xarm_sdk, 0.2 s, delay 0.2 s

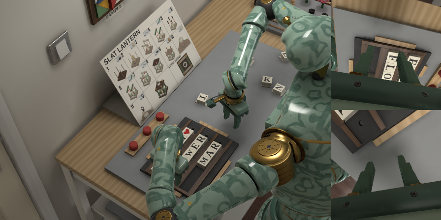R 344 -50 73, 0 0 -100, 94 -35 0, 44. L 368 290 122, 0 -1 -100, 100 -1 0, 44. Base. Camera -166 949 1457, 41 -50 -76, -81 -58 -5
right.set_servo_cartesian([343.9, -50.3, 72.6, 179.8, -0.1, 69.7])
right.set_gripper_position(340)
left.set_servo_cartesian([367.7, 289.8, 121.6, 179.8, 0.4, 89.5])
left.set_gripper_position(337)
base.move(0.0, 0.0, 0.0)

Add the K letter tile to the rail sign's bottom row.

right.set_servo_cartesian([343.4, -165.8, 72.4, 179.7, -0.2, 49.0])
left.set_servo_cartesian([367.8, 289.9, 121.6, 179.8, 0.3, 89.5])
